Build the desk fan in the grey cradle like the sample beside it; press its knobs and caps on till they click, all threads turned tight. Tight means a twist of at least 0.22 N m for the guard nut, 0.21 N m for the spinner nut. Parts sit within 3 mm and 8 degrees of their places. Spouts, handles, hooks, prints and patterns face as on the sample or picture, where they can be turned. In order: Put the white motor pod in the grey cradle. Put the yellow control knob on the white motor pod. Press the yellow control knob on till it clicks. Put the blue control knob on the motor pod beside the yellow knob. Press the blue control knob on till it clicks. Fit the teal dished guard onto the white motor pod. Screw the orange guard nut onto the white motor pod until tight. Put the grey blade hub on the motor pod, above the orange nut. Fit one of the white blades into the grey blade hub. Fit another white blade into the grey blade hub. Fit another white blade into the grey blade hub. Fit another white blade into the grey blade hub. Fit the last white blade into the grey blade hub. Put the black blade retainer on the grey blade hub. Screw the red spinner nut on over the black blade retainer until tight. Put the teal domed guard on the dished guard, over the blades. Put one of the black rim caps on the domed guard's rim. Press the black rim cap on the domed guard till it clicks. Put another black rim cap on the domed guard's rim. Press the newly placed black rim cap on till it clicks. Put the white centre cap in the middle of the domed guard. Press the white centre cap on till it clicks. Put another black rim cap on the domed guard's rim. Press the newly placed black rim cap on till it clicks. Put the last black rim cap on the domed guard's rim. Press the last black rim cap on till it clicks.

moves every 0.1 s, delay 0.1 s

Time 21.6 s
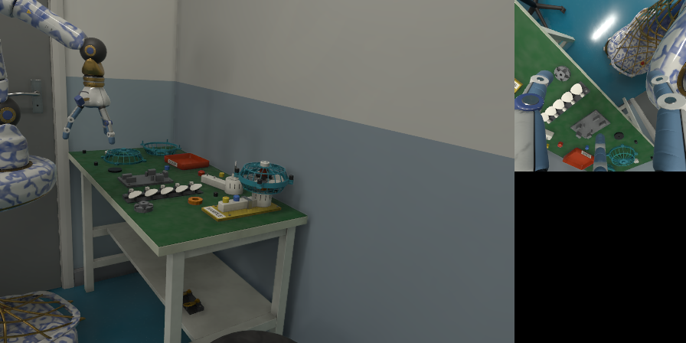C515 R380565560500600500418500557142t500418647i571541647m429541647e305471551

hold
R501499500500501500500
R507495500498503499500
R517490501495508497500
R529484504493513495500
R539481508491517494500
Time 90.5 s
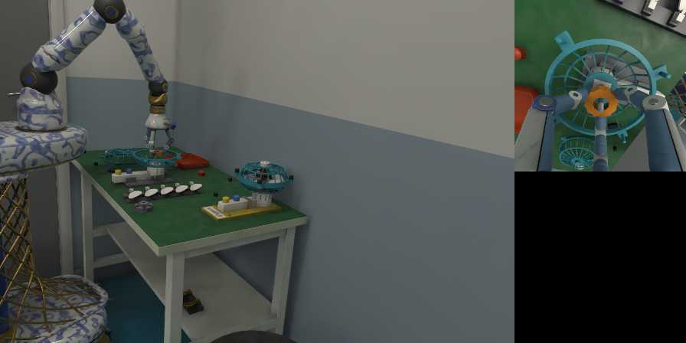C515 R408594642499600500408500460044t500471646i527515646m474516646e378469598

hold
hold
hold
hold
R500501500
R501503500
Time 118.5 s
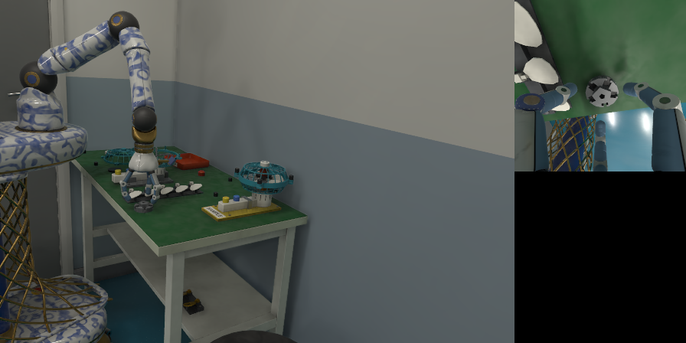C515 R418613562500600501493501400077t500453646i540523647m460523646e390482598

hold
hold
hold
R501510500499500499500
R501519499
R501517499
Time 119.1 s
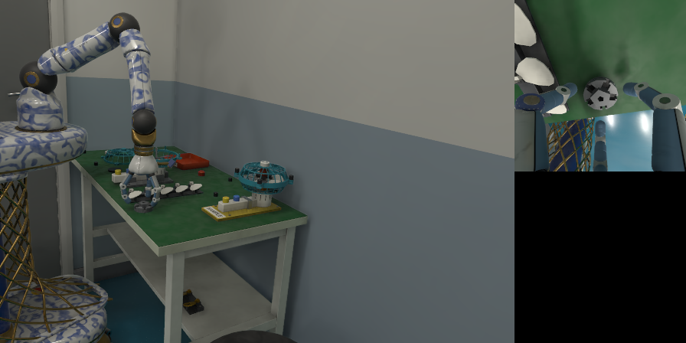C515 R418616562501600500493500400077t500453646i540523647m460523646e391483597

R501511500
R500506501
hold
hold
hold
Rt500505500i495497500m505497500
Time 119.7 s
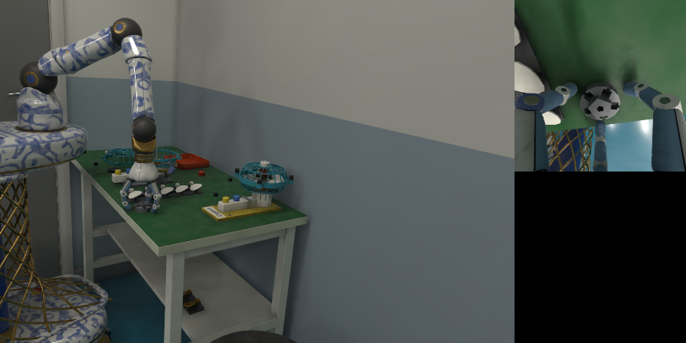C515 R418620562501600500493500400077t500453646i540523647m460523646e393487595

Rt500511500i490495500m510494500
Rt500512500i489494500m510494500
Rt500512500i489494500m510494500
Rt500505500m510494500
Rt500502499i496498498m503498499
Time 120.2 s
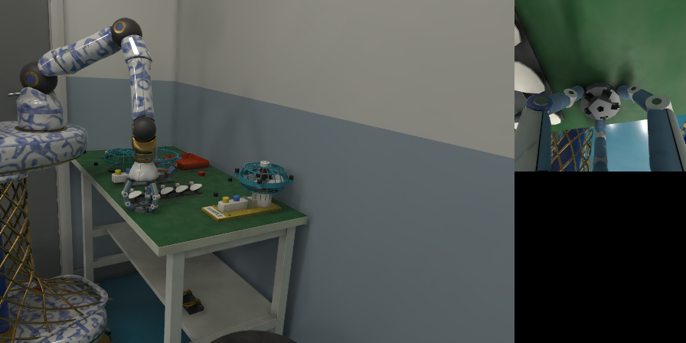C515 R418620562501600500493500400056t500465647i531518647m469518647e393487595

Rt500505498i492495497m507496497
Rt500509497i488493495m511494495
Rm511494496
Ri489494497
hold
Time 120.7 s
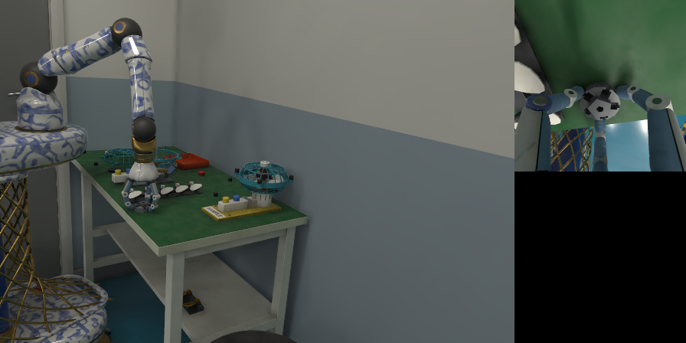C515 R418620562501600500493500400055t500464646i531517646m469518646e393487595

hold
R500490500
R499478503
R497467514500499500500
R496461527500498500500
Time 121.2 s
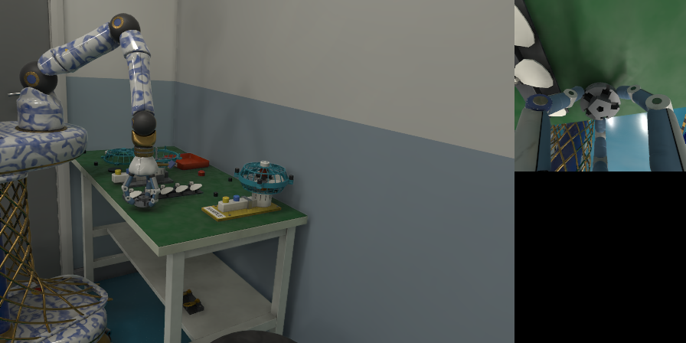C515 R418614563501600500493500400055t500465646i531517646m469518646e391484597

R495462539500497500500
R493465548500496501500
R492468553500495501500
R491470555500494501500
R491472554500494501500
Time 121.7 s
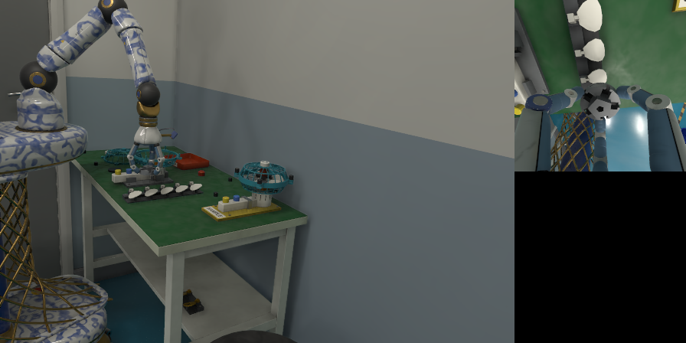C515 R415594588502600500501500400055t500465646i531517646m469518646e375468615

R492472554501494501500
R492476556501494501500
R491481558500494501500
R491490559500494501500
R492498558501494500500
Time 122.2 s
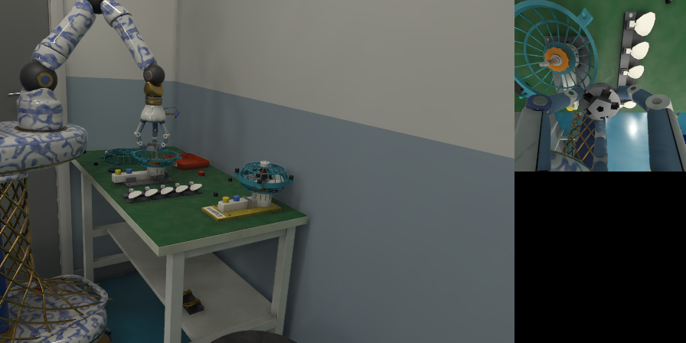C515 R411581619501600500513500401055t500465646i531517646m469518646e356460629

R493504550501495500500e488507522
R494507539500497500500i488495497m510493497
R496506526500498500500
R498504515
R499501507
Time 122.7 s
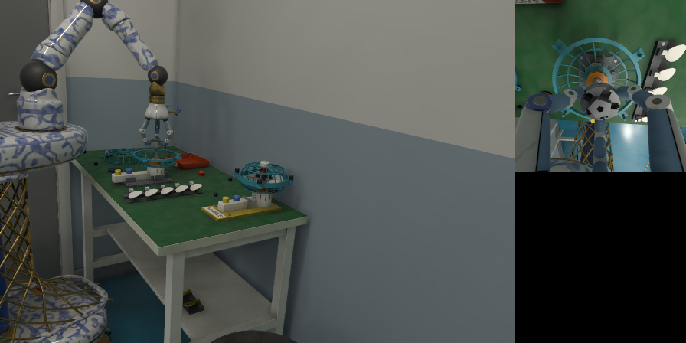C515 R409584642501600500519500402055t500465646i531518646m469517646e350464641

R499500502501500500500
hold
Rm511495497
hold
hold
R500501499
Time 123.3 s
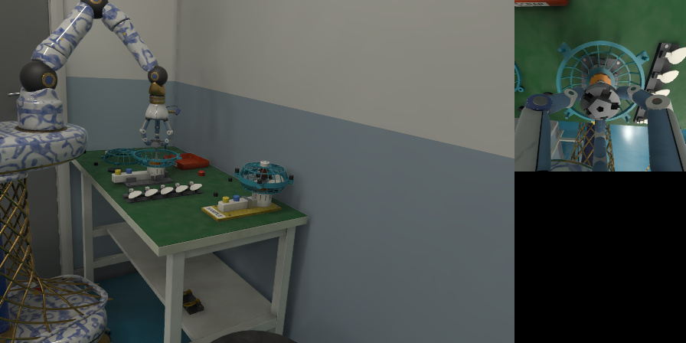C515 R408584642501600500519500402055t500465646i531518646m469518646e350464640

R501503499500501500500
R501504499500502500500
R500505499
R499505500
R500505500
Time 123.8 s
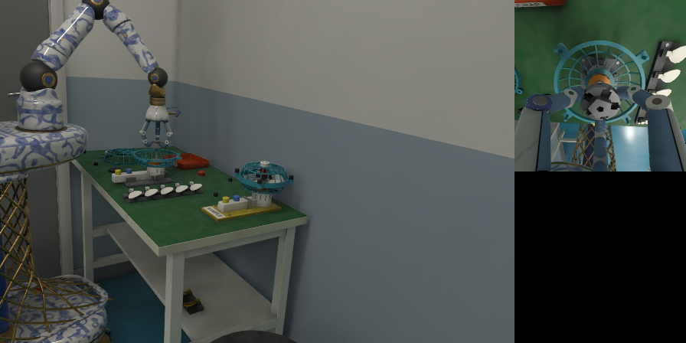C515 R408586642500600500518500402055t500465646i531518646m469518646e352465641

R500505500
R500505500
R500504500
R500504500
R500505500
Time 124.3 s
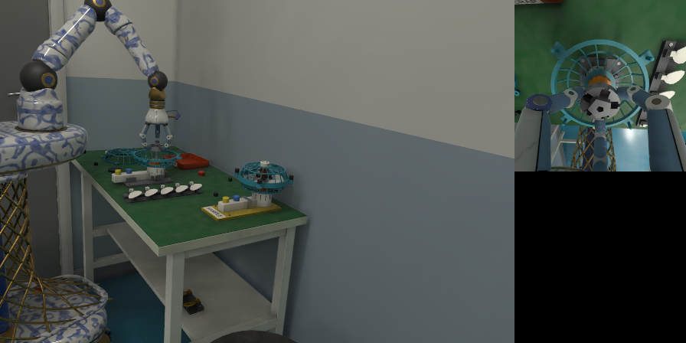C515 R408589642501600501518500402054t500465646i530518646m469518646e353466642

R500505500
R500505500
R500505500i490494497m511495497
R500505500
R500504499
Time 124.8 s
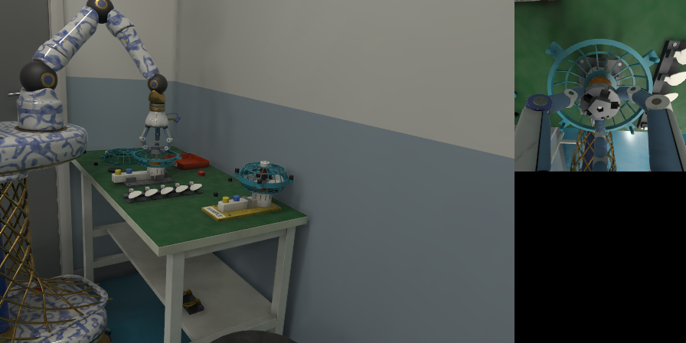C515 R408592642500600500518500402054t500465646i530518646m469518646e355468643

R500505499
R500505500
R500505500
R500505500
R500505500
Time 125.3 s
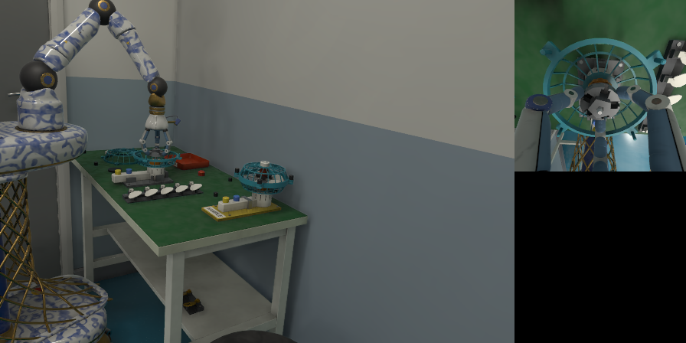C515 R408594642500600501518500402054t500465646i530517646m470518646e356469643

R500504500
R500504500
R500505500
R501505500
R500505500
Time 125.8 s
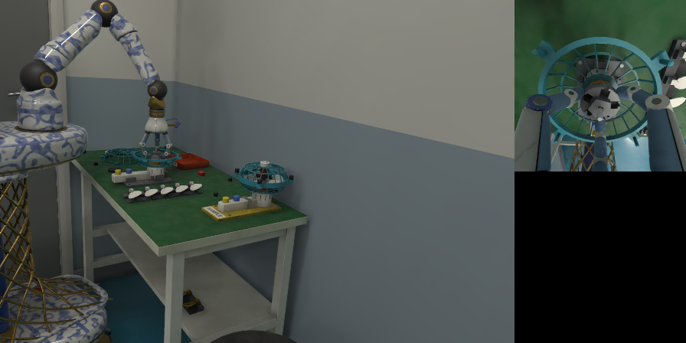C515 R408598642500600501518500402054t500465646i530517646m470518646e358471644

R500504500
R500499500
R500499500
hold
hold
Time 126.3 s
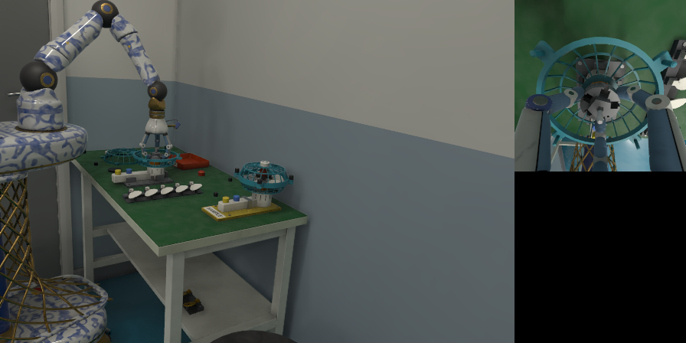C515 R408598642501600501518500402054t500465646i531517646m469518646e358471644

hold
hold
Rt500506498i492496498m508495498
Rt500502500i497499500m503498500
Rt500499500i501500500m499500500
Rt500499500i501501500m499501500
Rt500498500i501501500m499501500
Rt500498500i502501500m498501500
Rt500495500i505503500m495503500
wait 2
Rt500498500
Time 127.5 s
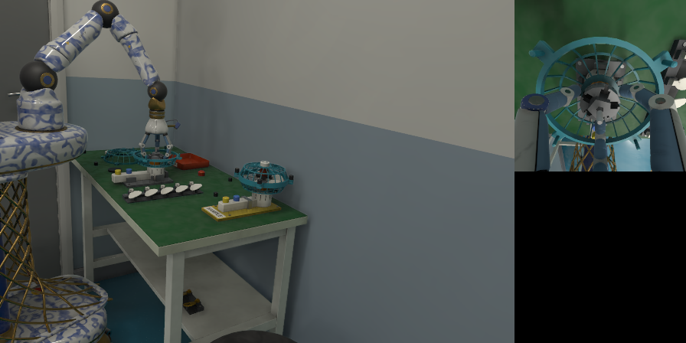C515 R408598642501600501518500402066t500459646i536520647m464521646e358471644

R500498500
R500491500
R501482499
R506473497500499500500
R513467493500496500500
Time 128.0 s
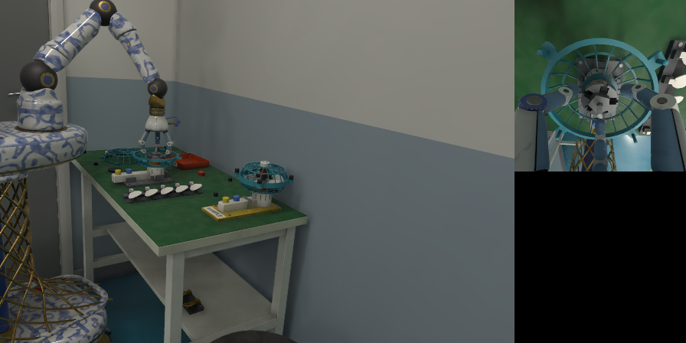C515 R409594642501600501518500402069t500457646i537521647m463521646e356469643

R526473486500492501500
R539482480500488501500
R548492476500485500500
R549501475500483499500
R547512476500483499500
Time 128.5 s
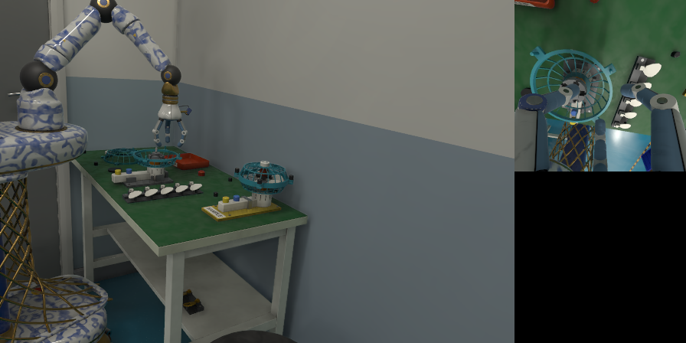C515 R425582633500600501535501406069t500457646i537521647m463521646e362467636

R543522477500486500500
R534535482500490499500
R522544489500494499500
R512542495500497499500
R505535498
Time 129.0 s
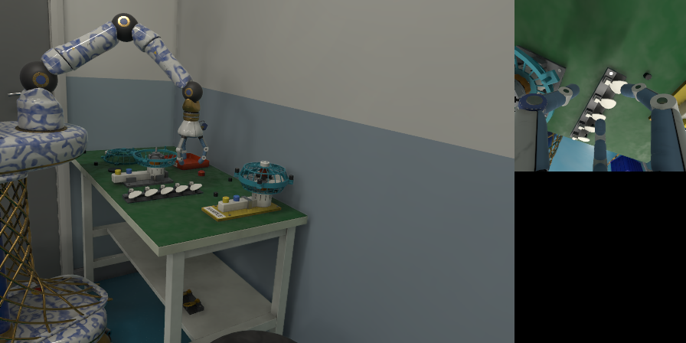C515 R445596621499600500556501417069t500457646i537521647m463521646e382483630

R502523499500499499500
R500514499
R500506500
hold
R500500501
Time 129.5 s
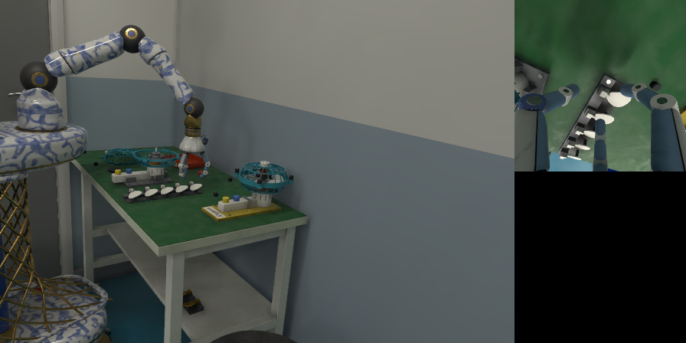C515 R446608620500600500557500418069t500457646i537521647m463521646e387491630

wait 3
Rt500505502i496498501m504498501
Rt500506502
Rt500512499i495497501m504497501
Rt500515496i494497500m505497500
Rt500515495i494497500m505497500
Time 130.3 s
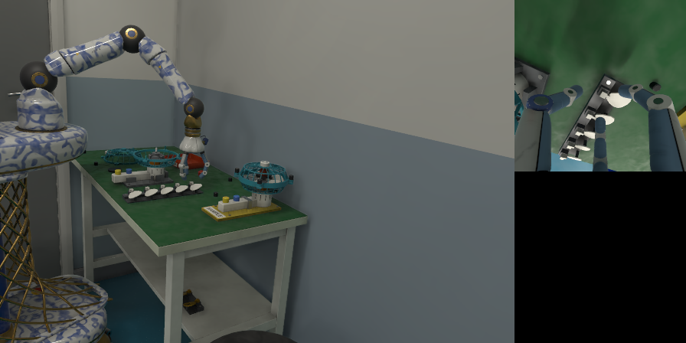C515 R446608621500600500557500418059t500464648i533519648m466519647e387491630

Rt500515494i494497500m506497500
Rt500514493i494496499m506497500
Rt500513493i494496499m506497500
Rt500511494i495497499m506497499
Rt500509495
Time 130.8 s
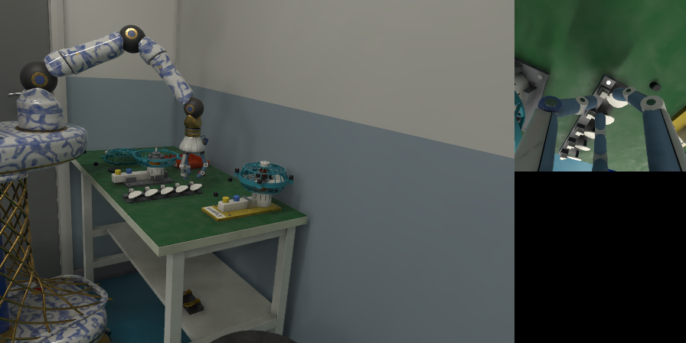C515 R446608621500600500557500418030t500488638i524514647m475515647e387491630

Rt500508496
Rt500508496m501499500
R500501500t500507496
R500508500t500507496
R500515501501499499500t500507496
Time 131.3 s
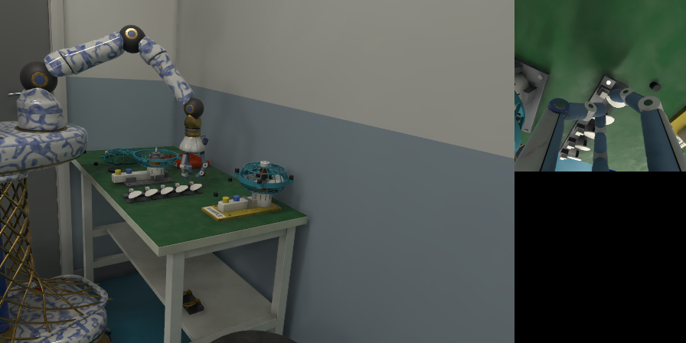C515 R446608621500600500557500418018t500502631i522512647m479513647e387491630

R500514501t500507496
R500510499t500509489
R500505500t500509492
Rt500508492
Rt500508492
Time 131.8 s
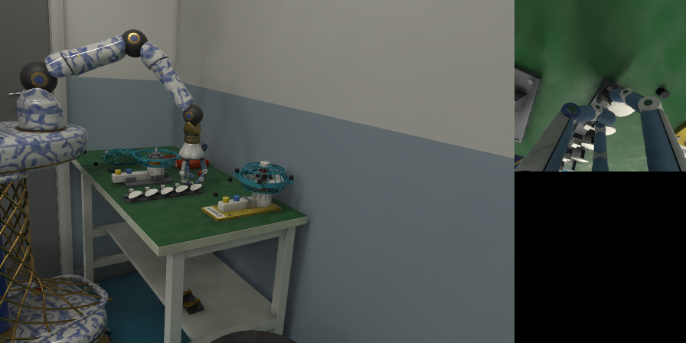C515 R447614621501600501558500418028t500517619i522512647m479512647e389494630

Rt500507491
Ri496498501m504498501
Rt500504494
Rt500503495i496497500m505497500
Rt500502496i494497499m506496499
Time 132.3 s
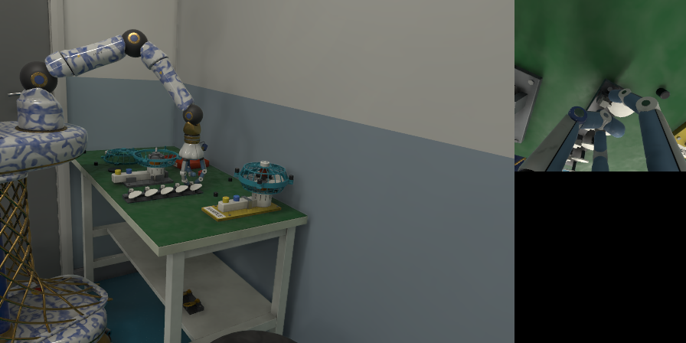C515 R446614621501600501558500418030t500525609i519511647m481511648e389494630

Rt500501496i494496498m506496498
Ri494497498m506496498
Rt500501497i494497498m506496498
Rt500501497i494497498m506497498
Rm507497497
